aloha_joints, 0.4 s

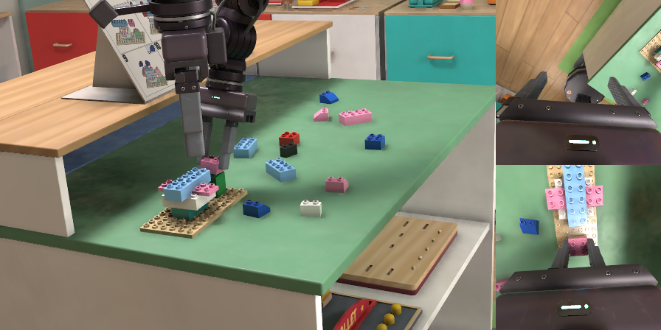R joints 91 31 -116 80 -46 7 67, 577 -116 68, 18 27 -95, 96 -28 10, 31. L joints 126 46 -128 98 -77 22 151, 492 282 246, 0 0 -100, 26 -97 0, 110. Torso joints 715. Base. Camera 241 1167 519, 20 -92 -33, -98 -18 -8
[2.192, 0.809, -2.226, 1.702, -1.339, 0.391, 2.630, 1.00, 1.584, 0.540, -2.023, 1.393, -0.810, 0.122, 1.169, 0.28, 0.715, 0.000, 0.000, 0.000]

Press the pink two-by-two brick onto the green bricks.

[2.192, 0.809, -2.226, 1.702, -1.339, 0.391, 2.629, 1.00, 1.585, 0.477, -2.028, 1.311, -0.868, 0.181, 1.168, 0.00, 0.715, 0.000, 0.000, 0.000]
